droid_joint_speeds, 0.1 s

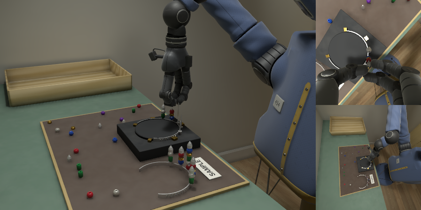R joints 142 29 -108 129 -66 40 -35, 510 -51 890, 0 0 -100, -68 -74 0, 0, tips 0 -12 159, 15 14 162, -15 1 156. Torso joints 336. Base. Camera 767 856 1262, -20 -91 -37, -98 22 0

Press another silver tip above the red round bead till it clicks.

[-0.03, 0.00, -0.01, 0.03, 0.01, -0.05, 0.02, 1.00, 0.000, 0.000, 0.000, 0.000, 0.000, 0.000, 0.000, 0.000, 0.000, 0.000, 0.000, 0.000, 0.00]
